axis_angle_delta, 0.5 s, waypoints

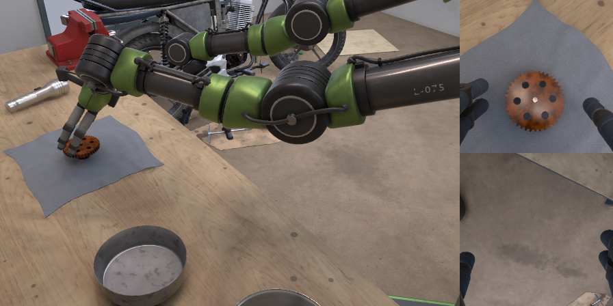R 681 -303 789, 4 0 -100, 96 -29 4, 126, tips 0 -75 146, 12 74 147, -12 74 147. L 876 30 967, 50 0 -87, 0 -100 0, 99, tips 0 58 145, 12 -57 147, -12 -58 147. Camera 429 787 1488, 14 -81 -58, -99 -16 0

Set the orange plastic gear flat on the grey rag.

right position: -0.1 0.1 0.0; rotation: -0.40 0.58 0.71 0.7
left position: -1.5 0.3 5.0; rotation: -0.53 0.06 0.85 0.3; gripper: 10.0; thumb: 0.0 0.0 0.0; index: 0.0 0.0 0.0; middle: 0.0 -0.1 0.0
